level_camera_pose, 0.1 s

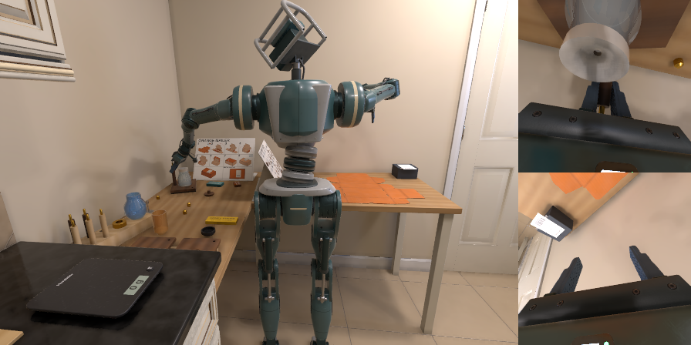R 659 165 1675, 27 88 40, -82 0 57, 80. L -544 416 1558, -58 81 7, -14 -1 -99, 19. Base. Camera 536, -1 28 96, 100 3 0
R665541669527588540418500557080 L364604639442581507486499401019 B500500500

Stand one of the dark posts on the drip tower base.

L364604639442581507486499401037
